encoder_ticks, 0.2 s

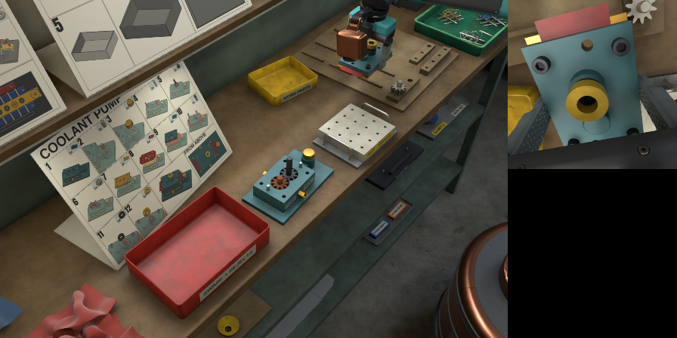R joints 8 5 91 0 84 -84, 706 -92 140, 0 1 -100, -97 24 0, 88. Camera 455 1112 961, 30 -63 -72, -90 -43 -1
2142,2104,3082,2053,3000,1087,88

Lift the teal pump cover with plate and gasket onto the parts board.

2206,2109,3082,2050,2997,1025,78
